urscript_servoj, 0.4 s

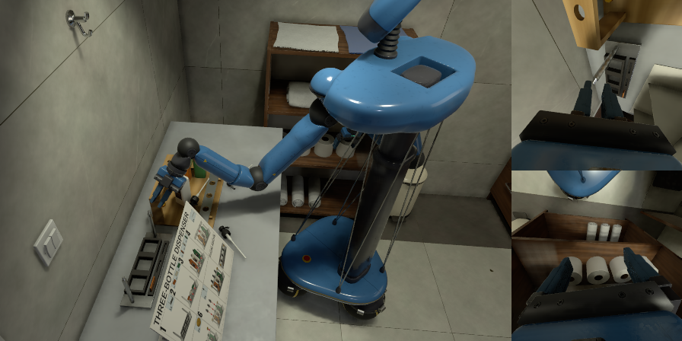R joints 5 -39 143 0 -90 23, 250 -230 764, 24 -2 -97, 45 89 9, 94. L joints 65 36 99 -14 -97 52, 293 808 1003, 3 65 -76, -83 -41 -38, 21. Torso joints 579. Base. Camera -602 1147 1979, 55 -49 -67, -65 -76 2
servoj([0.0845, -0.6814, 2.5002, 0.0007, -1.5764, 0.3941]) # right
rq_move(0) # right
servoj([1.1372, 0.6314, 1.7319, -0.2530, -1.6908, 0.9022]) # left
rq_move(197) # left
set_torso([0.579])
set_base([0.000, 0.000, 0.0000])

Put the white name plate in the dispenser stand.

servoj([0.0857, -0.6812, 2.4998, 0.0015, -1.5762, 0.3930]) # right
servoj([1.0569, 0.5445, 1.8789, -0.0619, -1.6853, 1.0054]) # left
set_base([0.000, 0.000, 0.0001])
